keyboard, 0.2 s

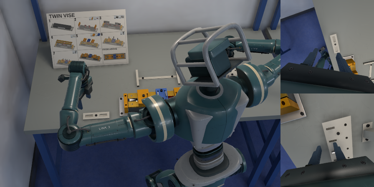R 414 1332 1290, 0 100 -1, -6 1 100, 39. L -260 1233 1034, 0 100 1, 42 -1 91, 61. Base. Camera 1409, 0 75 66, 100 1 0

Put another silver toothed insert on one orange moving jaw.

R> d33 f11 w15
